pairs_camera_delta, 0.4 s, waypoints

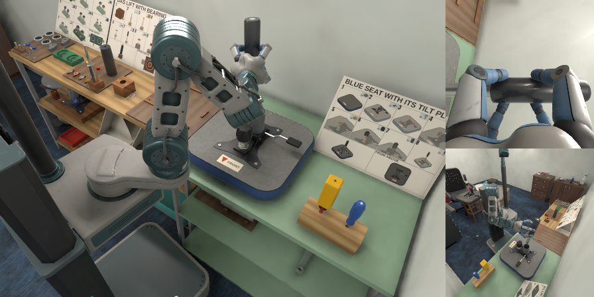R 94 -288 1032, 16 -59 79, 66 -54 -53, 67, tips 0 -43 156, 43 0 157, 0 43 157, -43 0 157. Base. Camera 921, 2 -69 -72

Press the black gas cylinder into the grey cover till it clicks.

position x=+35 y=+27 z=-17 rotation rx=+9.6 ry=+1.7 rz=+7.1 grip=-15 thumb thumb_x=+0 thumb_y=+30 thumb_z=-12 index index_x=-45 index_y=-1 index_z=-23 middle middle_x=+0 middle_y=-45 middle_z=-23 ring ring_x=+45 ring_y=-1 ring_z=-22 | base forward=+0 left=+0 turn_left=+0.0
